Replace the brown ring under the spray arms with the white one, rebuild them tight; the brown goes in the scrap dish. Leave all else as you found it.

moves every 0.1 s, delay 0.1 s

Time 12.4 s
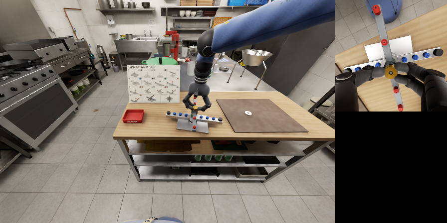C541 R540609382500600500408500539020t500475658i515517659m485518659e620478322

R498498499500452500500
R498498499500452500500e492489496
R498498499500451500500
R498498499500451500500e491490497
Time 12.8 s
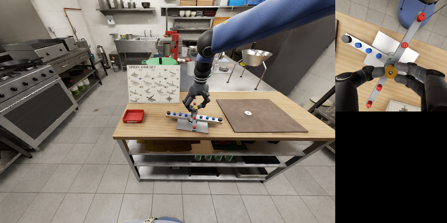C541 R540609382500600500405500468020t500475658i515517660m485518660e617473320

R498498499500451500500
R498498498500451500500e490489496
R498499498500451500500
R498498498500451500500e489489496
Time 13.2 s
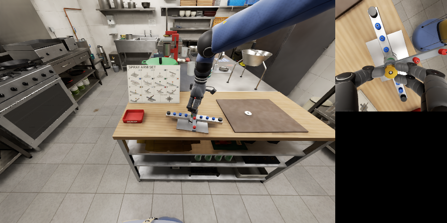C541 R540609382500600500444500417020t500475658i515517660m485518660e613468318

R498498498500451500500
R498499498500451500500e488489496
R498499498500451500500
R498498498500451500500e487489497
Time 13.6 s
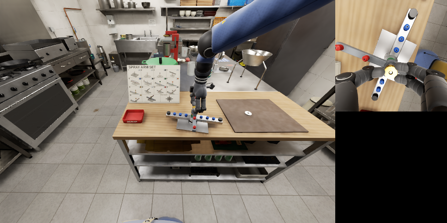C541 R541609382500600500522500403020t500475658i515517660m485518660e607462315

R498499498500452501500
R498499498500452500500e486490496
R498498498500451500500
R498499498500450500500e484490496
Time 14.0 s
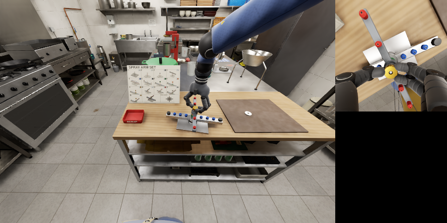C541 R541609382500600500576500435020t500475658i515517660m485518660e602458313

R498499498500451500500
R498499497500452500500
R499499498500452500500
R499499498500451500500e495497500
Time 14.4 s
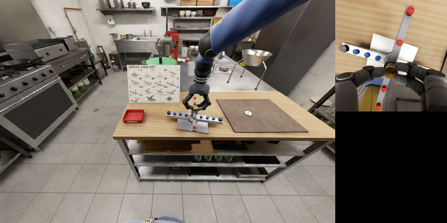C541 R541608382500600500599500512020t500475658i515518660m485518660e595453311

R499499498500451501500e500501502
R499499498500460501500e502503503
R499499498500480500500
hold
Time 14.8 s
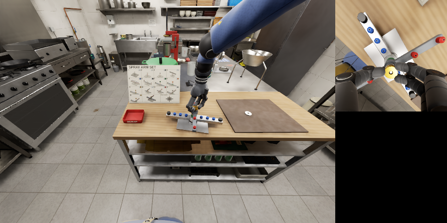C541 R541609383500600500570500572020t500475658i515518660m485518660e593451311

hold
Rt500508496i500493497m500493497e508507504
R499499498500502500500t500503499i500497499m500497499e514510506
R499499498500509500500t500499500i500501500m500501500e520515508
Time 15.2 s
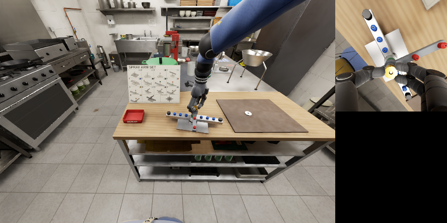C541 R541609383500600500566500575020t500475658i515518660m485519660e594452311

R499499498500518500500t500498500i500502500m500502500e528522511
R499499498500532500500t500497500i500503500m500502500e538532515
R499499498500544499500t500496500i500503500m500503500
R499500498500550499500t500496500i500507500m500506500
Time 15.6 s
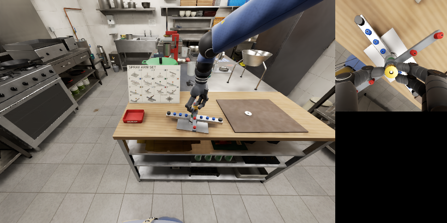C541 R541608382500600500583500555026t500473658i515521660m485521660e606460315

R498499498500550499500t500499500
R498498499500549500500t500501500
R498499499500549500500t500502500i500501499m500501499e511515506
R499500499500550499500
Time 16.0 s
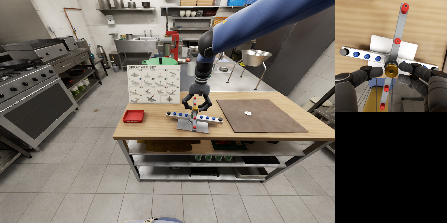C541 R541609382500600500599500484034t500470658i515527660m485527661e613468318

R499499499500550499500
R498499499500550500500e510513506
R499499499500550500500
R498498499500549499500
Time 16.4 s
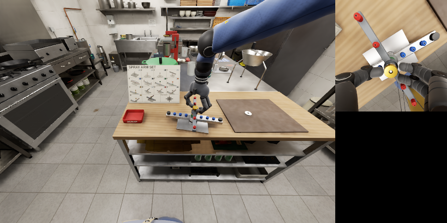C541 R540609382500600500569500427033t500472658i515527659m485527660e617473319

R499499499500549499500e508514506
R498499500500550500500
R498499499500550500500e507513505
R499499499500549499500
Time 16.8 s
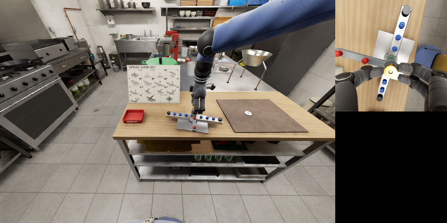C541 R540609382500600500491500400033t500472658i515527659m485527660e621478321

R499498499500549499500e506512505
R498499499500550500500
R499499499500550500500t500501500e507512504
R499499500500548500500
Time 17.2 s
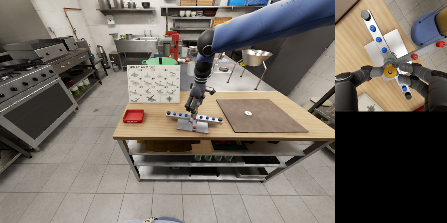C541 R540609382500600500433500426033t500471658i515527659m485527660e624483323

R499499500500548499500
R499499499500548499500e505512505
R499498499500547500500
R498498499500547500500e505511503
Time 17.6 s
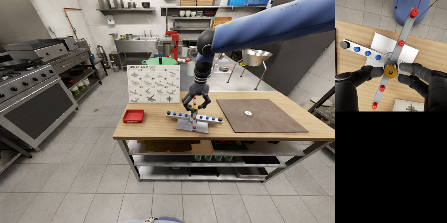C541 R540609382500600500400500498032t500472658i515527659m485527660e626487325

R499499500500548500500
R499499500500547499500e504510504
R499499499500547499500
R498499499500547500500e505510503
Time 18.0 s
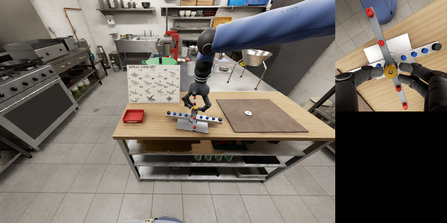C541 R540608382500600500418500557032t500472659i515527659m485527660e628491326

R499499499500548500500
R500499499500546500500
R499499499500530499500
hold
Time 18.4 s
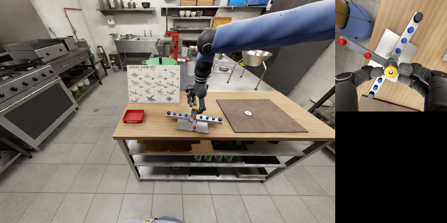C541 R540609382500600500483500599032t500472659i515527659m485527660e630496327

hold
hold
Ri500496500m500496500e500494497
R499499499500499500500e498490496
